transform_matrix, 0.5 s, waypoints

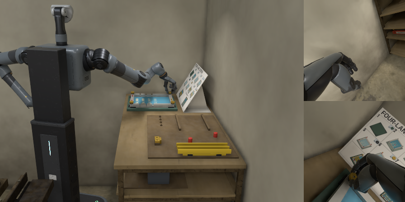R 677 -523 944, 0 0 -100, 49 -87 0, 17, tips 16 30 123, 25 64 124, 6 63 124, -14 43 56. L 290 262 787, 1 0 -100, -100 0 -1, 30, tips 17 -24 124, 26 -70 125, 6 -70 125, -13 -41 66. Base. Camera -1523 -905 1597, 92 22 -31, 23 -97 1
right matrix: 0.872 0.489 0.004 0.677 0.489 -0.872 0.004 -0.523 0.005 -0.002 -1.000 0.944; gripper: 0.017; thumb: 0.016 0.030 0.123; index: 0.025 0.064 0.124; middle: 0.006 0.063 0.124; ring: -0.014 0.043 0.056
left matrix: -0.001 -1.000 0.006 0.290 -1.000 0.001 -0.001 0.262 0.001 -0.006 -1.000 0.787; gripper: 0.030; thumb: 0.017 -0.024 0.124; index: 0.026 -0.070 0.125; middle: 0.006 -0.070 0.125; ring: -0.013 -0.041 0.066
base: 0.000 0.000 0.000

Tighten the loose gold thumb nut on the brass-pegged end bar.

right matrix: 0.997 -0.076 0.002 0.678 -0.076 -0.997 0.001 -0.524 0.002 -0.002 -1.000 0.943; gripper: 0.002; thumb: 0.020 0.053 0.115; index: 0.024 0.052 0.121; middle: 0.006 0.054 0.120; ring: -0.013 0.042 0.057
left matrix: -0.001 -1.000 0.005 0.290 -1.000 0.001 -0.001 0.262 0.001 -0.005 -1.000 0.787; middle: 0.006 -0.070 0.124
